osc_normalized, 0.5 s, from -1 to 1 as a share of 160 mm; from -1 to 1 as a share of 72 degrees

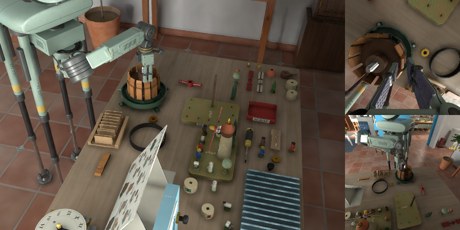R 500 225 181, -1 1 -100, 86 -51 -1, 22. Base. Camera 1572 -804 1251, -49 56 -66, 74 67 2

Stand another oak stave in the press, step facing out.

[0.005, 0.006, -0.174, 0.000, 0.000, 0.000, 0.63, 0.000, 0.000, 0.000]
